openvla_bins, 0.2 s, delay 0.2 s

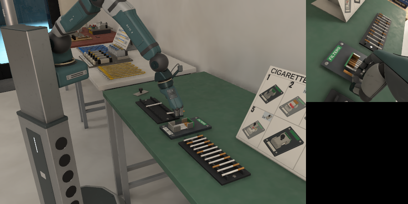R 103 49 1256, 12 63 77, 35 70 -63, 0, tips 17 37 106, 19 53 108, 6 43 69. Base. Camera 590, -6 -92 -38

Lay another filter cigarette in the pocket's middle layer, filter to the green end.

131 134 123 128 128 128 0 128 128 128 128 128 128 128 128 128 128 128 128
